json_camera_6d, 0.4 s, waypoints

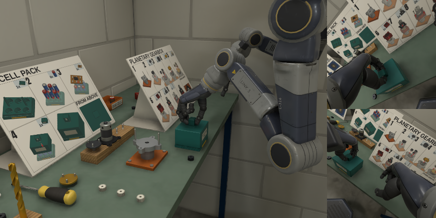R 198 -62 1055, -4 99 11, -98 -6 21, 21, tips 15 22 124, 15 72 125, 7 43 74, -10 40 66, -21 39 60. L 96 38 930, 1 94 35, 92 13 -38, 17, tips 15 -31 124, 23 -62 125, 6 -62 125, -10 -43 56, -22 -42 51. Base. Camera 439, -1 -94 -34
{"right": {"position": [0.198, -0.062, 1.055], "rotation": [-0.216, 0.102, -0.971, -0.976, -0.058, 0.211], "gripper": 0.021, "thumb": [0.015, 0.022, 0.124], "index": [0.015, 0.072, 0.125], "middle": [0.007, 0.043, 0.074], "ring": [-0.010, 0.040, 0.066], "little": [-0.021, 0.039, 0.060]}, "left": {"position": [0.096, 0.038, 0.930], "rotation": [0.397, -0.327, 0.857, 0.918, 0.129, -0.376], "gripper": 0.017, "thumb": [0.015, -0.031, 0.124], "index": [0.023, -0.062, 0.125], "middle": [0.006, -0.062, 0.125], "ring": [-0.010, -0.043, 0.056], "little": [-0.022, -0.042, 0.051]}, "base": [0.000, 0.000, 0.000]}

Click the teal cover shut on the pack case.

{"right": {"position": [0.198, -0.062, 1.055], "rotation": [-0.216, 0.102, -0.971, -0.976, -0.058, 0.211], "gripper": 0.021, "thumb": [0.015, 0.022, 0.124], "index": [0.015, 0.071, 0.125], "middle": [0.007, 0.043, 0.074], "ring": [-0.010, 0.040, 0.065], "little": [-0.021, 0.039, 0.060]}, "left": {"position": [0.096, 0.033, 0.927], "rotation": [0.399, -0.324, 0.858, 0.917, 0.122, -0.380], "gripper": 0.002, "thumb": [0.016, -0.048, 0.118], "index": [0.022, -0.054, 0.122], "middle": [0.006, -0.054, 0.122], "ring": [-0.010, -0.042, 0.056], "little": [-0.022, -0.042, 0.051]}, "base": [0.000, 0.000, 0.000]}
